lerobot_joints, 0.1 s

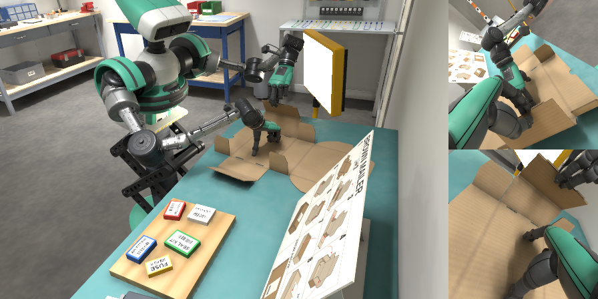R joints 71 29 -56 91 79 -71 -28, 543 -1 13, 4 4 -100, 22 98 4, 96, tips 15 -16 121, 23 106 124, 6 110 125, -10 40 66, -21 39 60. L joints 77 33 -39 88 93 -98 -41, 527 109 139, 0 -1 -100, 0 100 -1, 5, tips 16 -31 124, 23 -51 125, 8 -51 125, -9 -40 57, -22 -41 52. Torso joints 187. Base. Camera 972 -897 616, -48 70 -53, 84 54 -5
{"right_j1.pos": 70.7, "right_j2.pos": 28.7, "right_j3.pos": -55.5, "right_j4.pos": 91.1, "right_j5.pos": 79.3, "right_j6.pos": -71.2, "right_j7.pos": -28.1, "right_grip.pos": 100, "right_thumb_x.pos": 14.6, "right_thumb_y.pos": -15.9, "right_thumb_z.pos": 120.8, "right_index_x.pos": 23.4, "right_index_y.pos": 106.0, "right_index_z.pos": 124.2, "right_middle_x.pos": 6.1, "right_middle_y.pos": 109.8, "right_middle_z.pos": 124.5, "right_ring_x.pos": -9.7, "right_ring_y.pos": 39.8, "right_ring_z.pos": 66.0, "right_little_x.pos": -21.1, "right_little_y.pos": 39.2, "right_little_z.pos": 59.6, "left_j1.pos": 77.5, "left_j2.pos": 33.1, "left_j3.pos": -38.9, "left_j4.pos": 88.4, "left_j5.pos": 93.2, "left_j6.pos": -97.8, "left_j7.pos": -40.9, "left_grip.pos": 6, "left_thumb_x.pos": 15.7, "left_thumb_y.pos": -30.9, "left_thumb_z.pos": 123.6, "left_index_x.pos": 22.9, "left_index_y.pos": -51.2, "left_index_z.pos": 125.2, "left_middle_x.pos": 7.9, "left_middle_y.pos": -51.3, "left_middle_z.pos": 125.5, "left_ring_x.pos": -9.2, "left_ring_y.pos": -40.2, "left_ring_z.pos": 57.2, "left_little_x.pos": -21.6, "left_little_y.pos": -41.1, "left_little_z.pos": 51.6, "t1.pos": 187.4, "forward.pos": 0.0, "left.pos": 0.0, "turn_left.pos": 0.0}

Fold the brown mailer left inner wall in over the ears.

{"right_j1.pos": 70.0, "right_j2.pos": 28.4, "right_j3.pos": -56.3, "right_j4.pos": 89.8, "right_j5.pos": 79.1, "right_j6.pos": -71.2, "right_j7.pos": -29.1, "right_grip.pos": 100, "right_thumb_x.pos": 16.4, "right_thumb_y.pos": -15.9, "right_thumb_z.pos": 120.9, "right_index_x.pos": 23.3, "right_index_y.pos": 105.7, "right_index_z.pos": 123.7, "right_middle_x.pos": 7.1, "right_middle_y.pos": 104.8, "right_middle_z.pos": 126.5, "right_ring_x.pos": -10.0, "right_ring_y.pos": 40.5, "right_ring_z.pos": 66.3, "right_little_x.pos": -20.8, "right_little_y.pos": 39.2, "right_little_z.pos": 59.5, "left_j1.pos": 82.8, "left_j2.pos": 31.8, "left_j3.pos": -38.9, "left_j4.pos": 81.0, "left_j5.pos": 92.9, "left_j6.pos": -101.4, "left_j7.pos": -44.6, "left_grip.pos": 22, "left_thumb_x.pos": 15.7, "left_thumb_y.pos": -21.9, "left_thumb_z.pos": 123.6, "left_index_x.pos": 22.9, "left_index_y.pos": -66.2, "left_index_z.pos": 126.2, "left_middle_x.pos": 7.9, "left_middle_y.pos": -63.3, "left_middle_z.pos": 125.5, "left_ring_x.pos": -9.2, "left_ring_y.pos": -39.2, "left_ring_z.pos": 59.2, "left_little_x.pos": -21.6, "left_little_y.pos": -40.1, "left_little_z.pos": 54.6, "t1.pos": 186.7, "forward.pos": -0.1, "left.pos": 0.0, "turn_left.pos": 0.0}
